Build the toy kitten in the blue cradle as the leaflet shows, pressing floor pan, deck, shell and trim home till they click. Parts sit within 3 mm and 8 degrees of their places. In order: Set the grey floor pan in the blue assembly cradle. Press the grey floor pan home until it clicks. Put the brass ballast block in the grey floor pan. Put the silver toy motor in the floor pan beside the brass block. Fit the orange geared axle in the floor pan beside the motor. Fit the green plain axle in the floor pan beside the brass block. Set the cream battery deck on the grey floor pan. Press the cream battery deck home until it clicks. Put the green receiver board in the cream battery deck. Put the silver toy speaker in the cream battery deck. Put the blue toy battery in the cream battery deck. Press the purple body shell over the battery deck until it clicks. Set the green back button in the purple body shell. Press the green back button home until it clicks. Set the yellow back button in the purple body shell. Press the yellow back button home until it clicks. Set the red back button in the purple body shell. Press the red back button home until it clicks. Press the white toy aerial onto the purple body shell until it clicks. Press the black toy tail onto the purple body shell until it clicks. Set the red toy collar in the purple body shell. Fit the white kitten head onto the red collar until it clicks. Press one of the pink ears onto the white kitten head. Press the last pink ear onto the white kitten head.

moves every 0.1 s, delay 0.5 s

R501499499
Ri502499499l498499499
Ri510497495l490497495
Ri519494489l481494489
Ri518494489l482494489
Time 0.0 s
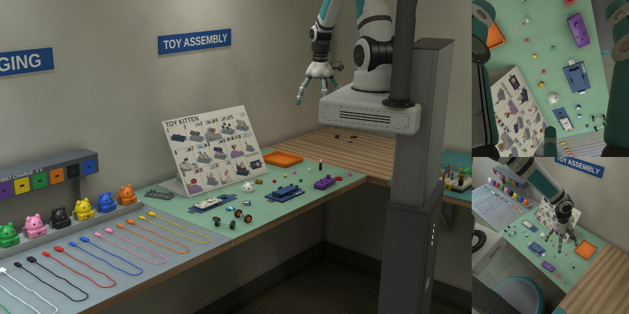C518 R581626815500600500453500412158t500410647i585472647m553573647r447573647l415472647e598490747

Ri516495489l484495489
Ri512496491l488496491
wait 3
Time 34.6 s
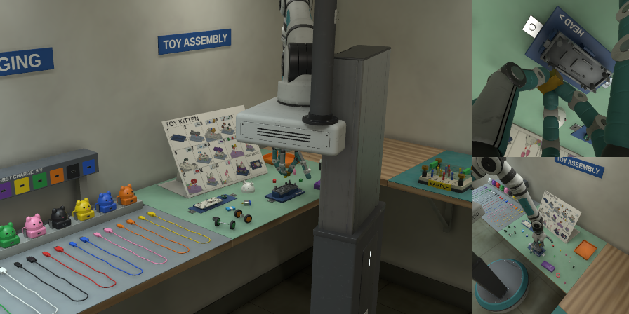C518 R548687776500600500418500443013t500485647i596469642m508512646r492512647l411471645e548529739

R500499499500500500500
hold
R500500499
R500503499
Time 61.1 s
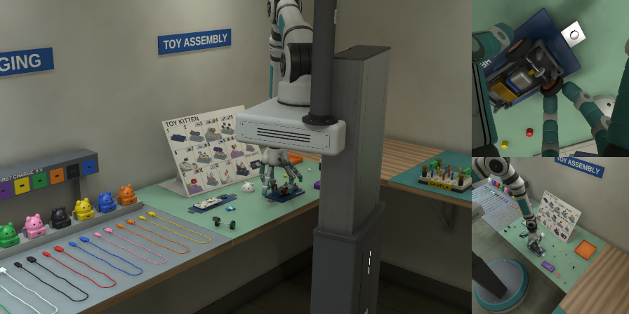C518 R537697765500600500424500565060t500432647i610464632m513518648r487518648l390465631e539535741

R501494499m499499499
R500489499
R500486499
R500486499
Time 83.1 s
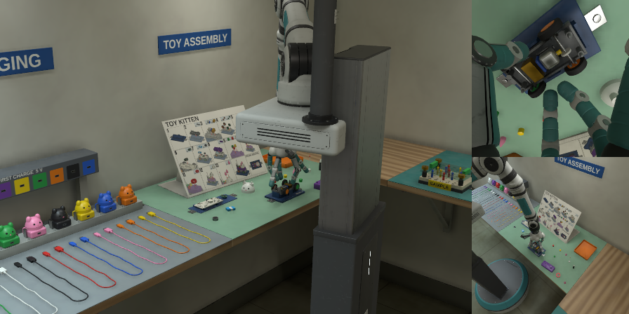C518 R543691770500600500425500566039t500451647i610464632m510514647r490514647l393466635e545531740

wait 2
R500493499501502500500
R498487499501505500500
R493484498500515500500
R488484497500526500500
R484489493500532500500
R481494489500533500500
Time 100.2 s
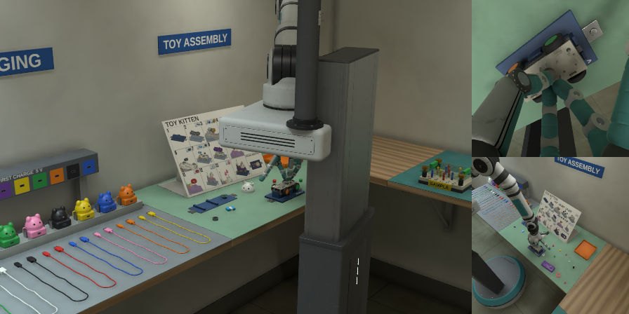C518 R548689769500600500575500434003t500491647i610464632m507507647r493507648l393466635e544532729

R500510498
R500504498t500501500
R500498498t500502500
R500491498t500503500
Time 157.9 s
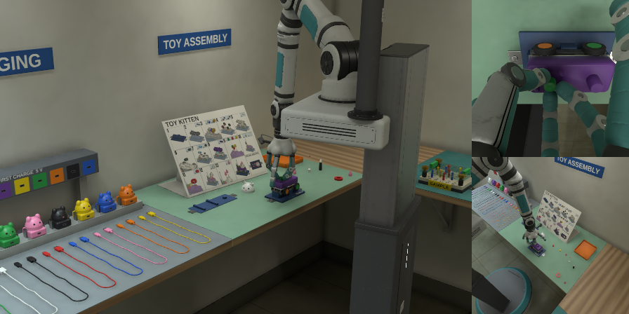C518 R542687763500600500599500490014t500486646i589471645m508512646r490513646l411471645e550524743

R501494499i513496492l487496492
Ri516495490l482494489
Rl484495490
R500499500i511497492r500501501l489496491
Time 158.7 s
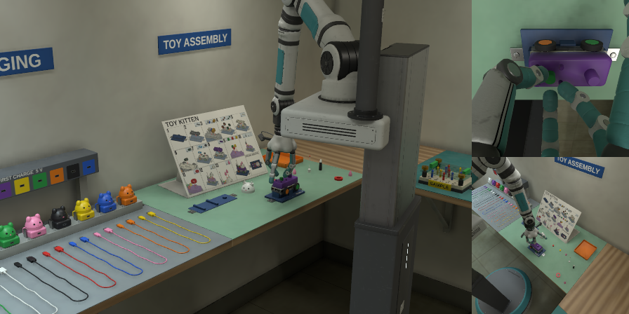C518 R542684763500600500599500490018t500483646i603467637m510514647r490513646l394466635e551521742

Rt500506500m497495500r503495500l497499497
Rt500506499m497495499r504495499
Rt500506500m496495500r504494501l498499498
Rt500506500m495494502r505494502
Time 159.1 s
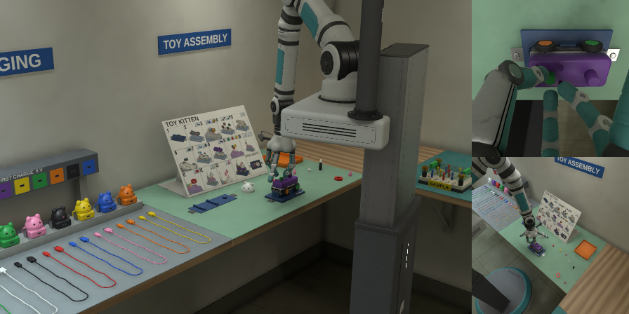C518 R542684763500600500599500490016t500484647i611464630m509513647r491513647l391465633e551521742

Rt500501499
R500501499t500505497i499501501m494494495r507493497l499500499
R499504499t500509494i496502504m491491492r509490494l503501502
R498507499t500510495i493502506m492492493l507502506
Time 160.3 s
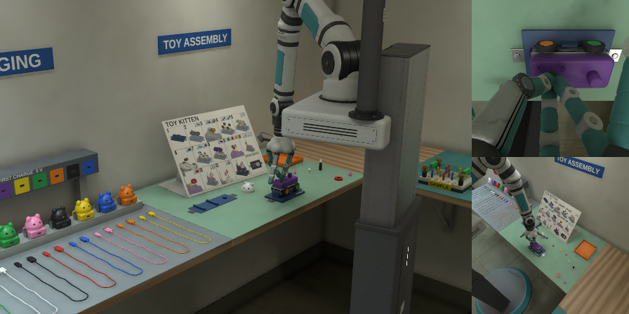C518 R542684763500600500599500490000t500494647i606466635m507505650r495504650l397466637e550523742

Rt500504497
R501498499
Rt500503497
hold
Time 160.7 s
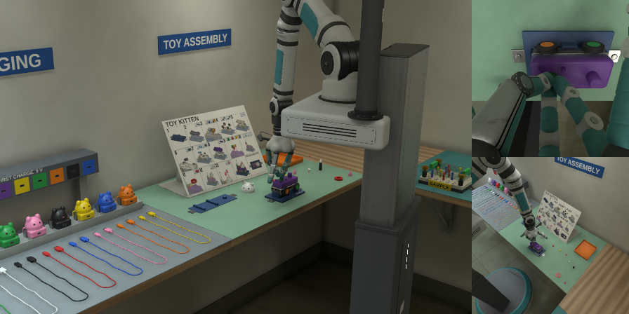C518 R541683763500600500599500490000t500493647i602467638m508504649r495503650l395466636e550521741

R501496501t500502498i502500499m496498498r503501499
R502491504t500494500i505499497m501504499r498508501l497499497
R504490514500498500500t500486500i508498494m506511498r492516499l494498495
R507494529500497500500t500485500i509497493m508514499r494513496l494498494
R510499544500496500500i507497494m506511499r491515498
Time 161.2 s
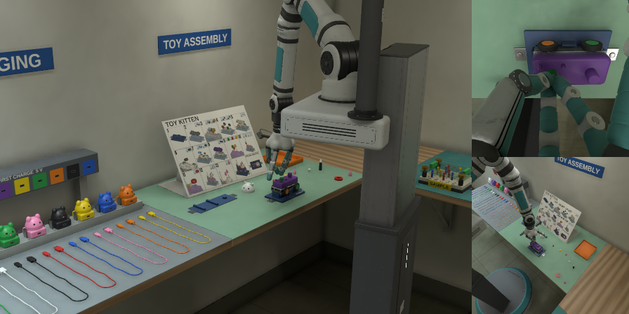C518 R541681763500600500599500490000t500492646i601467638m508504649r495502649l394465635e550520740

R511502553500495500500t500496500m503507500r494509499
R509506556500495500500r497505500
R507511556500494500500t500501500i501500499
R508516554501493500500m499500500
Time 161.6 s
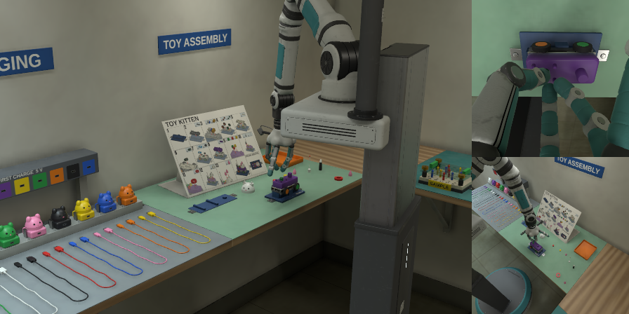C518 R542678767500600500600500492012t500483646i607466634m510509647r493509649l390464632e552518740

R511520552501493500500m499500500r500499500
R510523546501493500500
R505525538501491500500
R501523526501491500500
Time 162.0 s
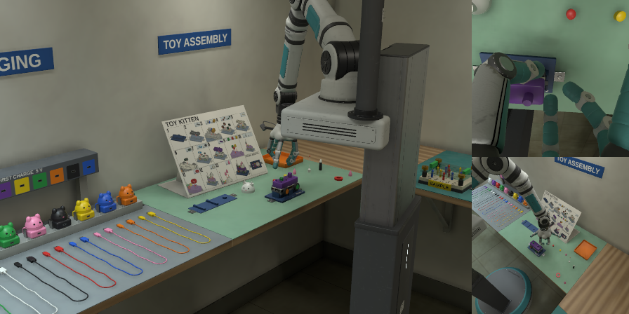C518 R546681790500600499600500499031t500476646i612463629m514518647r486520647l388463629e558525746

R500518512t500501501r501499500
R500511502
R500505499t500501500
R500500499
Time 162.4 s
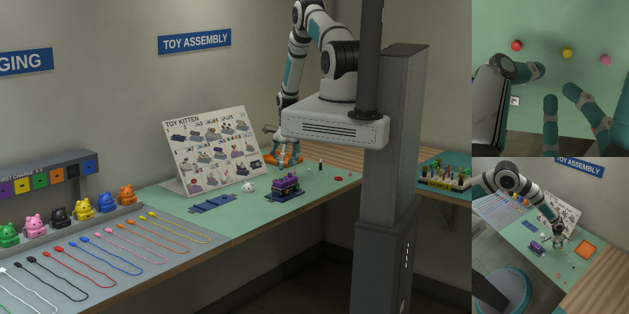C518 R551690812500600499599500510030t500477646i613463629m514518647r486519647l388463629e562541754

hold
hold
hold
R500505499t500501500m498499500r501498500
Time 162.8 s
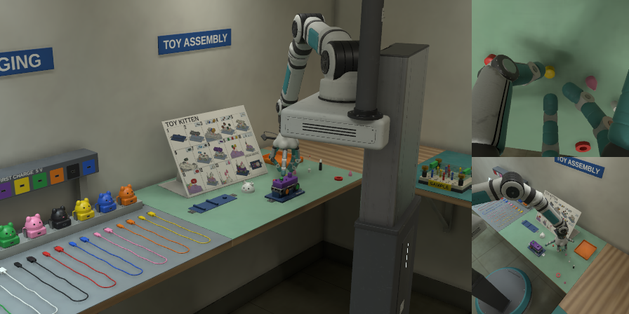C518 R551698817500600499599500516029t500478647i613463629m514518647r487518647l388463629e562553757

R500511498500499501500t500504500m497496500r503496500
R500514498m497496500r503496500
R500511499t500505500m497496500r503496500
R500507498t500505500m497496500r503495500
Rt500505500m497496500r503495500
Rt500505500m497495500r504495500
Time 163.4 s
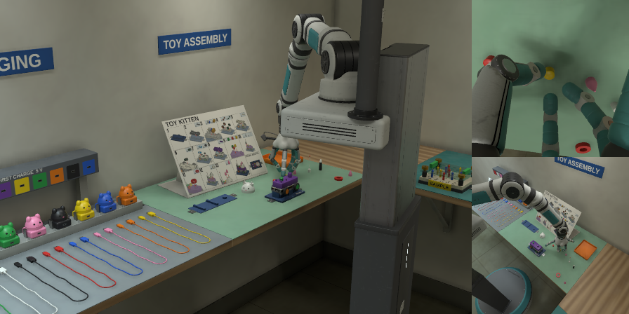C518 R551698818500600500599500516028t500478646i613463629m513518647r487518647l388463629e562554757

R500500499t500505500m496495499r504495499
Rt500499500m499499499r504494499
Rt500503498i499500501m497497498r503496497l500500501
Rt500507495i496501504m496494496r505494495l502501502
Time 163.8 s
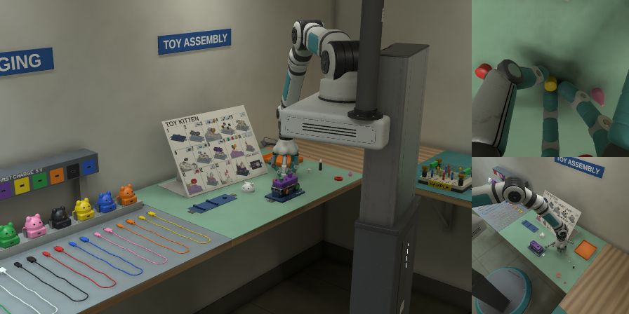C518 R550704817500600500599500517017t500484646i613463629m510514647r490513647l388463629e562558758

Rt500511494i494502505m495493495r506493494l506502505
R500499499t500510495i494502505r505493495l506502505
R500492499t500509495i494502505l506502505
R500483498i494502505l506502505
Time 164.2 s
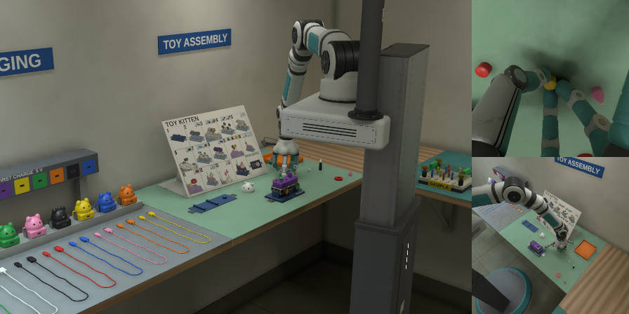C518 R551703817500600500599500517011t500486648i613463629m508511648r492511649l388463629e562558758

R498470490500502500500i494502505l506502505
R496461479500504500500i494502504l506502504
R494457468500502500500i495502503l506502504
R492460459500498500500l506502504
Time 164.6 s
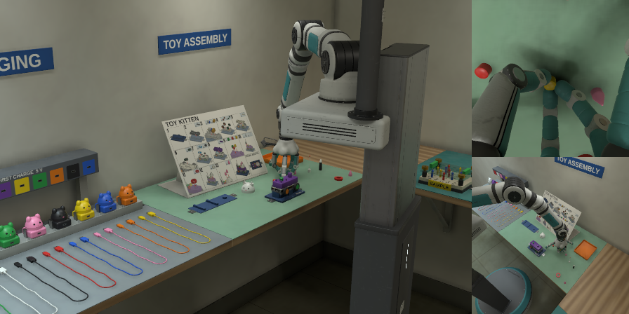C518 R551704817500600500599500517009t500487646i607465634m508510647r493510647l392465633e562558758

R490469451500492500500i495502503l507502504
R490479445499487499500i494502503l507502504
R494489441499487499500
R497496440499490500500i496501502l504502502
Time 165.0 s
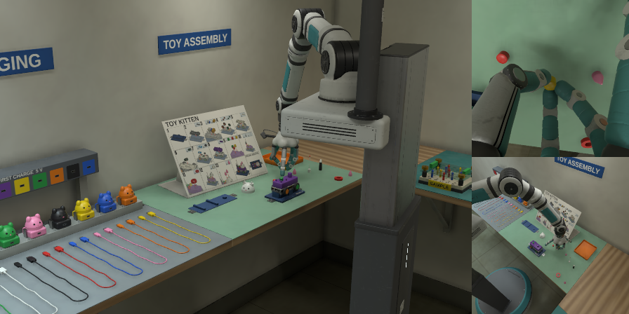C518 R549692813500600500599500514009t500488646i601467639m508510647r492510647l398467638e561546756

R497499445500491500500i496501502l503501501
R496500455500491500500
R497506472499493500500
R499512489
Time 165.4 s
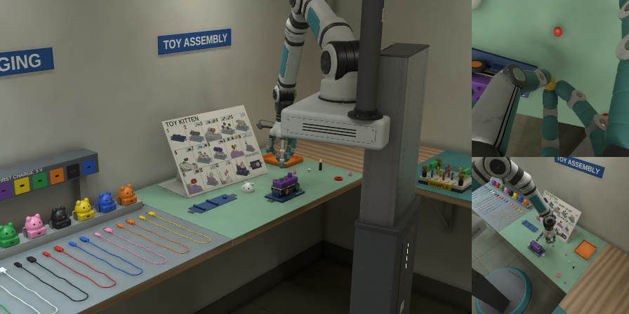C518 R545679793500600500597500525009t500488646i595469642m508510647r492510647l406469643e558526747

R501509498
R501503500
hold
hold
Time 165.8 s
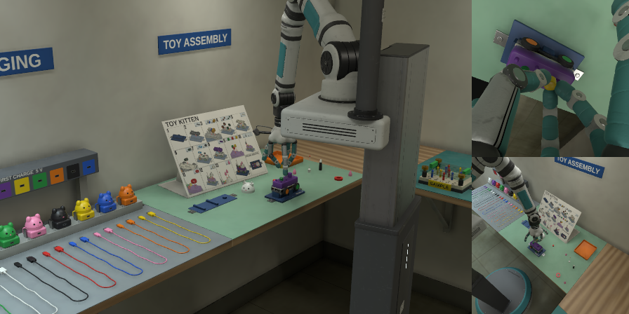C518 R543678770500600501592499539009t500488646i590471645m508510647r492510647l411471645e553518741

R501503499
R501508499
R500511499
R500510499
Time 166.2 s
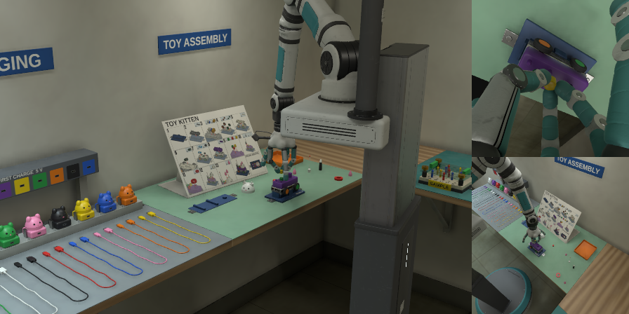C518 R542682768500600500591500541009t500488646i589471645m508510647r492510647l411471645e552521742

R501506499
hold
hold
hold
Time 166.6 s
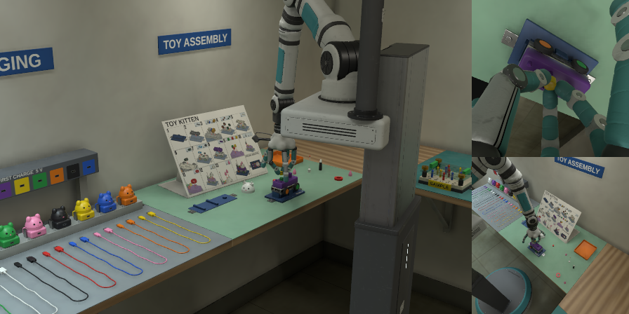C518 R542684767500600500591500541009t500488646i589471645m508510647r492510647l411471645e552522743

Rt500504498m498496498r503497498
Rt500501500m500499500r500499500
Rt500499500m500501500r500501500
Rm500501500r499501500
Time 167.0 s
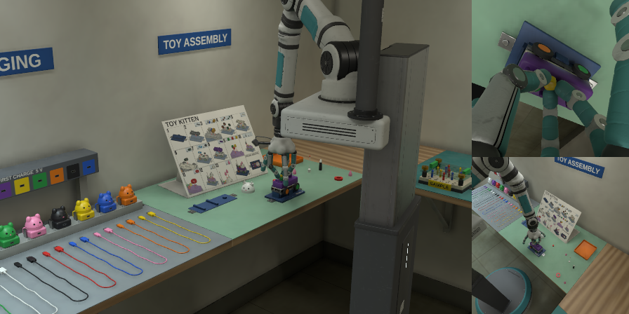C518 R542687767500600500591500541009t500488646i589471645m508510647r492510647l411471645e551525744

Rt500499499m500501499
Rm501501499r499501499
Rt500497500m502502500r499502500
Rt500498500r499502500
Ri507498497r499502500l493498497
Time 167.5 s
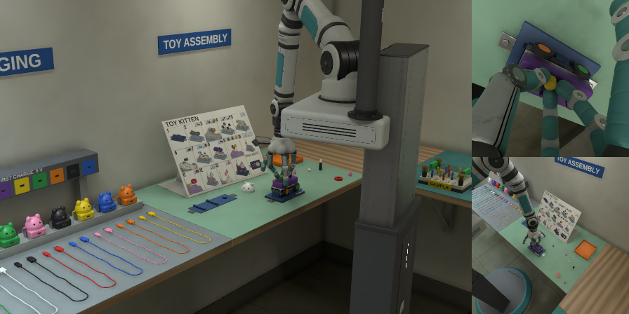C518 R542687767500600500591500541012t500486647i589471645m508511647r492511648l411471645e551525744

Ri513496492l485495491
R500498499i516495489l484495490
R500494499i515495489l486496490
R501492499l490497493
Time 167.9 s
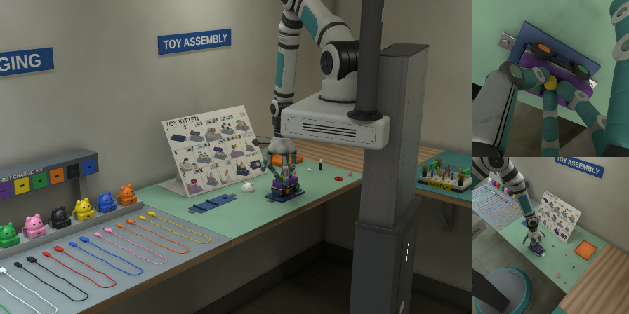C518 R542687767500600500591500541016t500484646i589471645m509513647r491513647l411471645e551525744

R501491499i507498495l493498494
R501493500i504499496
Rl498499498
hold
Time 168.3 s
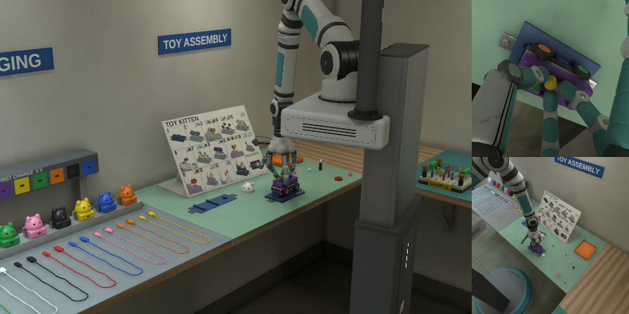C518 R542686767500600500591500541018t500483646i602467637m510513647r490514647l397466637e551525744

hold
Rt500503501m497497500r502497500l499500500
Rt500504501m496496500r503495500
Rt500505500m496495499
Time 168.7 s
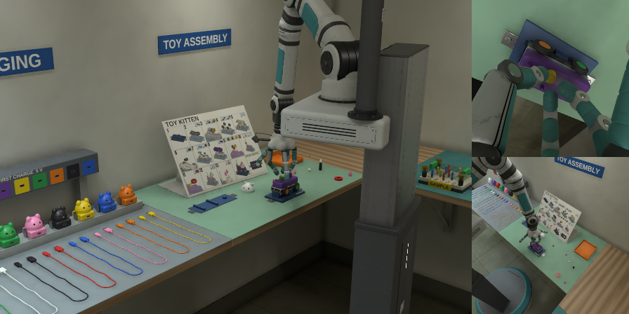C518 R542683767500600500591500541018t500483646i611464631m510513647r490514647l389464630e552522743

Rt500506499m496495499r504495499
Rt500506499m497495499r504495499
Rt500505500m497496500r504495499
Rt500504500m495495502r505495502
Rt500501499r505496501
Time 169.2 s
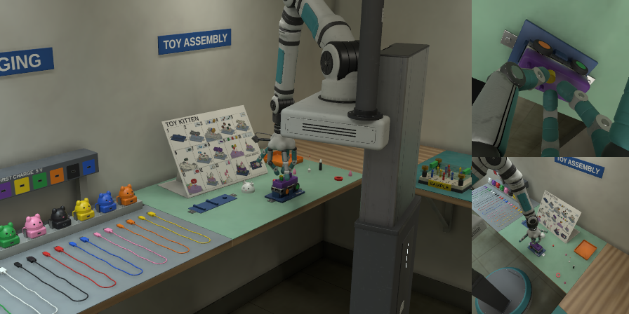C518 R542683767500600500591500541013t500486647i612464629m508512647r491512647l387463629e552522743

R500501498t500505497i500500501m494495495r506494495l500500499
R499504498t500509495i497501503m491491492r509491492l503501502
R499507498i494502505r508493493l507502506
R499508498500500501500t500503499i494502505m495497497r505497497l506502505
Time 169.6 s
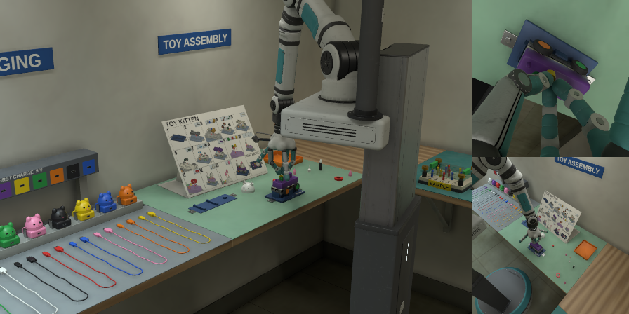C518 R542683767500600500591500541002t500492646i612464629m507507647r493507647l389464631e552522743

R498509498i494502505l502500501
Rt500502499i495502504l499500499
R499505498500500500500i495502504l498499498
R499499498i496501503l501500500
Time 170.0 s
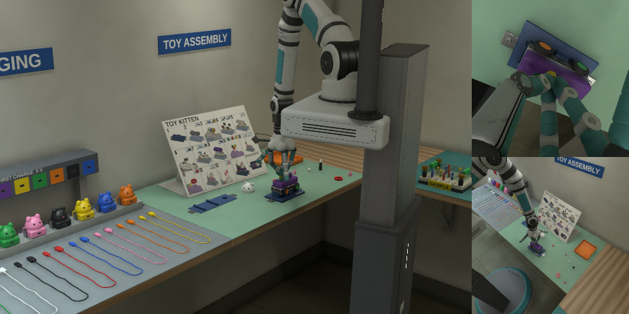C518 R542684767500600500591500541000t500495646i612464630m506505649r494505649l391465633e551523743

R499494498t500502499m495497497
R499490498l503501502
R500489498
R501493499
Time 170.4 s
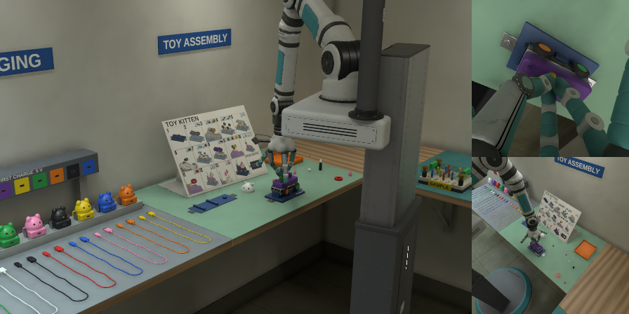C518 R542685767500600500591500541000t500495646i605466636m506505649r493506649l397466637e551524743

hold
hold
hold
Rm495496497
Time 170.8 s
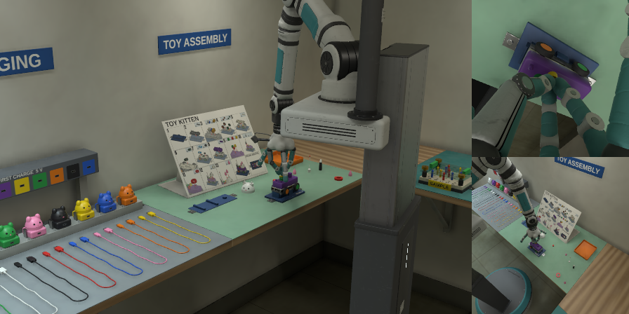C518 R541683767500600500591500541000t500495646i601467639m506506649r493506649l398467638e551522742

hold
hold
hold
R501494502500498500500t500500499i502499499m496498497r504497497l498500499
R501489507500495500500t500493500i506498496m501504498r500503498l494498496
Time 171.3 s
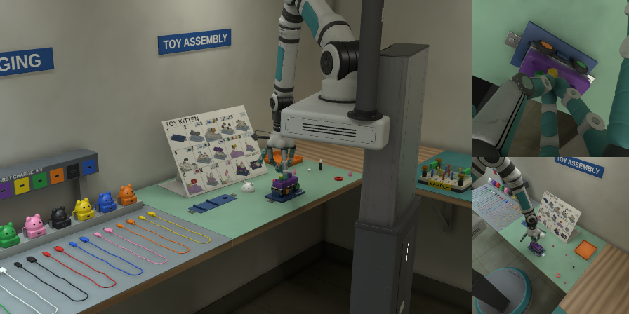C518 R541681767500600500591500541000t500495646i601467639m506506649r493506649l399467638e551520741

R501490520500487500500t500485501i510497492m505510498r495510498l490497492
R499495534500479500500t500484501i507498494m507512498r493512498l491497492
R498500546500471500500
R498505552500466500500i504499496
R498516551500464500500r499502500
R497526544501465500500
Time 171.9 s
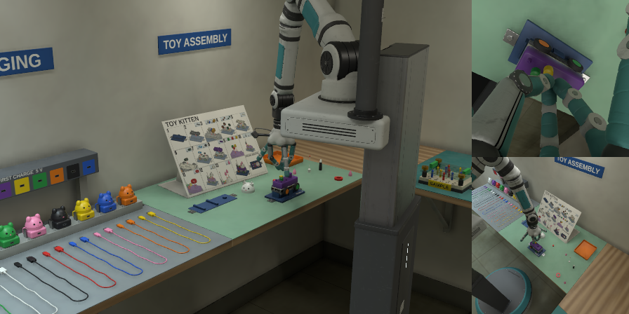C518 R542678769500600500589500546003t500492645i605466636m507507648r493507648l395466636e552519741

R496533532501471500500
R495534519501478500500m499500500
R496527508501488500500
R498517502501496501500
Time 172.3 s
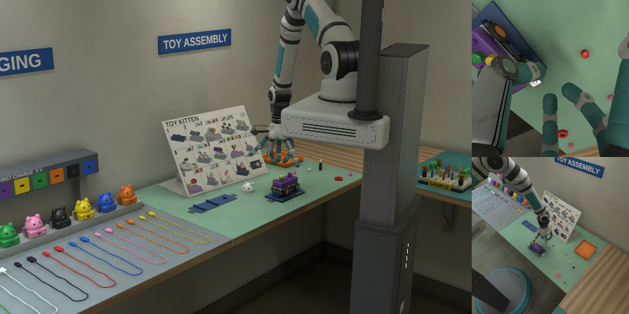C518 R541680790500600499560500580028t500478646i609465633m513518646r487518646l388464629e555524745

R500508499
R501502498500500500500
hold
hold
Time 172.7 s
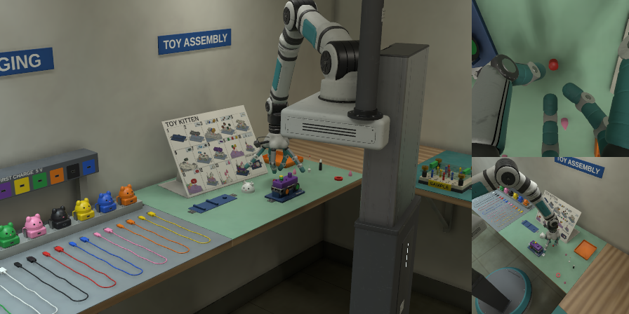C518 R539695803501600499523500597029t500478646i609465633m513519646r487518646l387463629e554544753

hold
hold
R500498499
hold
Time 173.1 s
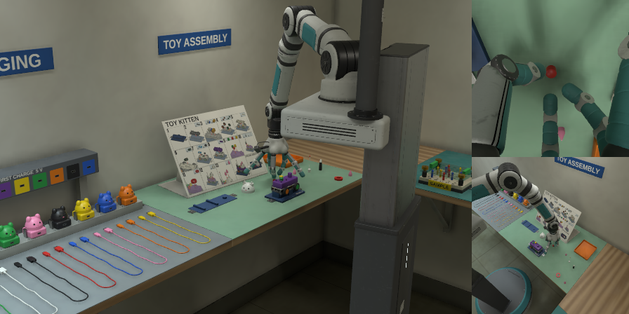C518 R539698803500600500522500597029t500478646i609465633m513518646r487518646l387463629e554546754

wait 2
R500505498t500503500m499497500r502498500
R500511498t500504500m498496500r503496500
R500514499t500504500m498496500
R500512499501500500500t500504500m497496500r503496500
R500507499t500504500m497496500r503496500
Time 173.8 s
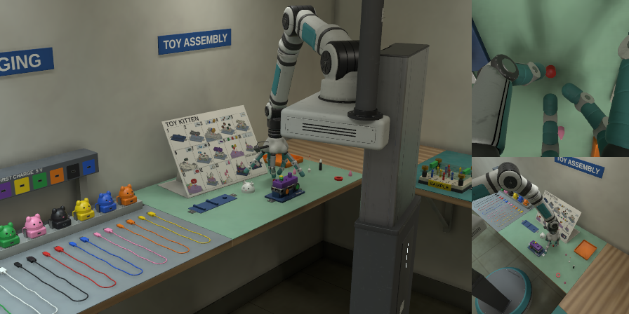C518 R539697803500600500523500597029t500478646i609465633m513518646r487518646l387463629e554546754

Rt500504500m497496500r503496500
Rt500504500m497496500r503496500
Rt500504500m497496500r503496500
Rt500501500m499499500r500499500
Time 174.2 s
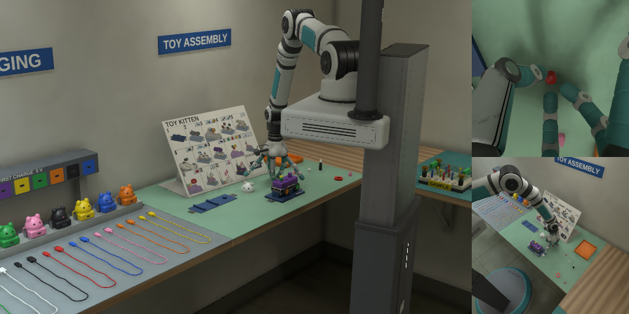C518 R539702802500600499523501597022t500481646i609465633m511515647r489515646l387463629e553550755

Rt500503498i503499497m498497498r502497498l501500501
Rt500507496i500500499m496495496r504495496l504501504
Rt500509495i497501503m495493495r505493495l506502505
R500498499i495501504l506502505
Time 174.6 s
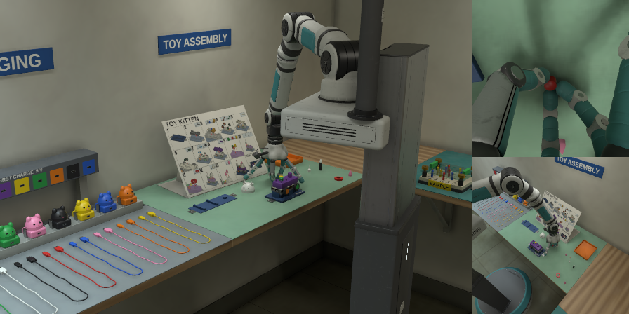C518 R539704802500600500523500597012t500486647i609465633m508511647r492511647l387463629e553552755

R500492499t500509495i495501504l506502505
R501485498i495501503r505494496l506502505
R503473496i496501503l506502504
R506462493500501500500i497501502l506502504
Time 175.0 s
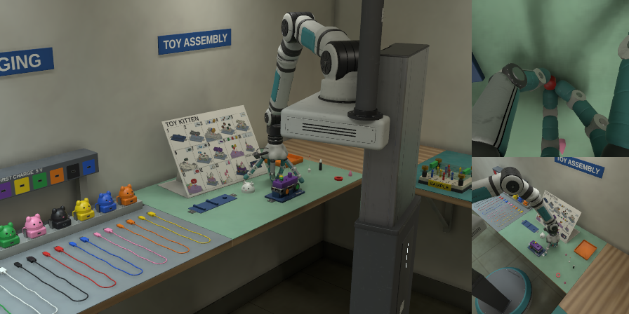C518 R539704802500600500523500597010t500486647i608465633m508510647r492510647l388464630e553552755

R508453486500503500500i496502503l506502504
R510453477500505500500i498501501l507502504
R509466463499507500500i498501501l507502504
R507482450499510500500
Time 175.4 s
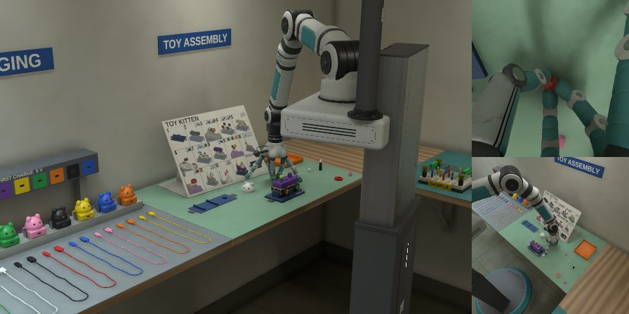C518 R539701802500600500523500597009t500487646i602466638m508510647r493510646l395466636e553549754

R508491444500511500500i497501502l505502502
R511494445500510500500
R511499451499508500500
R508503460499505500500
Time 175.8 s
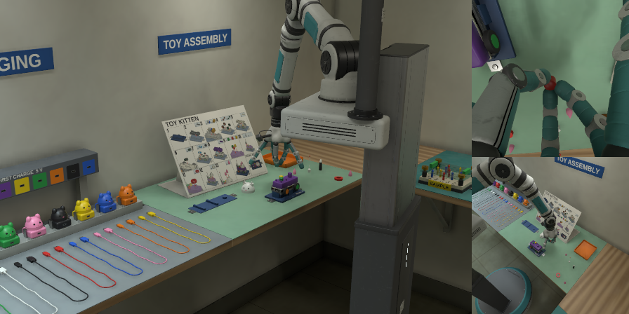C518 R542683797500600501527499596009t500487646i598468641m508510647r493510646l403468641e556530749

R504509477
R502512492
R501508498
hold
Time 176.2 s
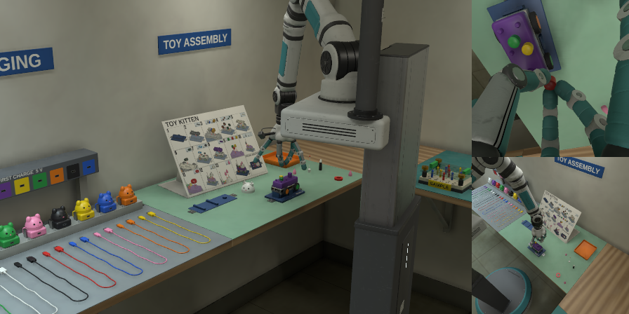C518 R545677774500600501541499591009t500487646i596469642m508510647r493510646l410471644e556518741

hold
hold
R501501500
R500503501
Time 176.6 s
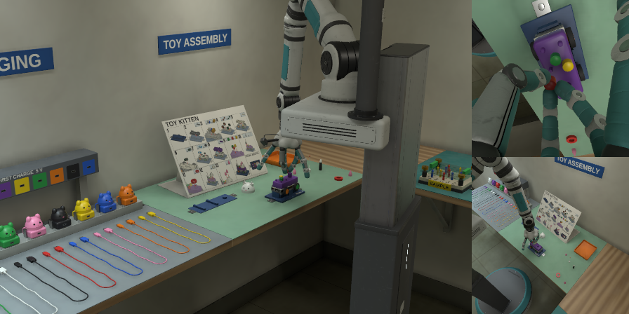C518 R547681763500600500545500589009t500487646i595469643m508510647r493510646l411471645e555519741

R500506500
R501509499
R501510499
R501509500
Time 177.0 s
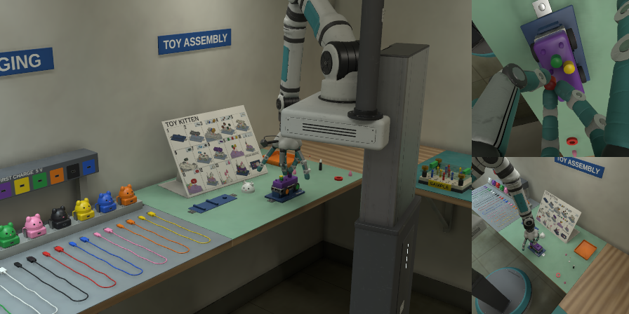C518 R547681763500600500545500589009t500487646i595469643m508510647r493510646l411471645e554519742

R501506499
hold
R500499499
hold
